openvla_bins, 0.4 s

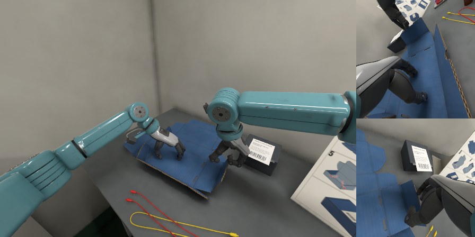R 146 149 457, -31 82 48, 95 24 20, 23, tips 17 19 106, 17 69 106, 6 44 75. L -36 154 571, 1 85 53, -100 0 3, 59, tips 15 -12 123, 21 -87 125, 4 -85 125. Base. Head 8 31. Camera 1244, 0 -86 -52

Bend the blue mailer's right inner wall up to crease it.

142 115 180 131 151 91 67 128 128 128 127 131 128 128 128 128 128 128 128 128 128 128 162 128 128 128 128 128 128 128 128 128 128 128 128 128 128
